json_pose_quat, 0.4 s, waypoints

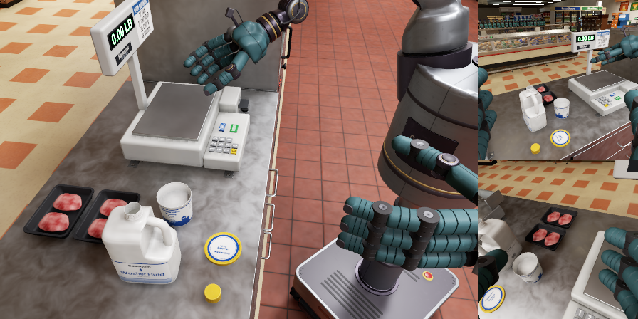R 559 -553 389, 87 -17 -47, -28 -94 -17, 146, tips 0 -94 232, 37 81 234, 0 81 234, -37 81 234. L 616 120 516, 31 -95 -7, -95 -30 -4, 202, tips 0 120 232, 37 -117 234, 0 -117 234, -37 -117 234. Camera 1040 294 921, -44 -60 -67, -81 59 0
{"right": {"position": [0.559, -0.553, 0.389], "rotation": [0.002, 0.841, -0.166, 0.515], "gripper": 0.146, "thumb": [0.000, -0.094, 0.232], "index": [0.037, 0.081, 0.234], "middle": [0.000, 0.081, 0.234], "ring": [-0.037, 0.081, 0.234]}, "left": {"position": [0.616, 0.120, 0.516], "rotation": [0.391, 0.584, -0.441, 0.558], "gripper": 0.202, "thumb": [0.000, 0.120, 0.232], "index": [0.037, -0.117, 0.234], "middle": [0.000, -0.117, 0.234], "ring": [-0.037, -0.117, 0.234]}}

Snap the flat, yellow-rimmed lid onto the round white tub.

{"right": {"position": [0.589, -0.495, 0.339], "rotation": [-0.003, 0.909, -0.135, 0.395], "gripper": 0.113, "thumb": [0.000, -0.078, 0.232], "index": [0.037, 0.061, 0.234], "middle": [0.000, 0.061, 0.234], "ring": [-0.037, 0.061, 0.234]}, "left": {"position": [0.616, 0.121, 0.515], "rotation": [0.392, 0.583, -0.442, 0.558]}}
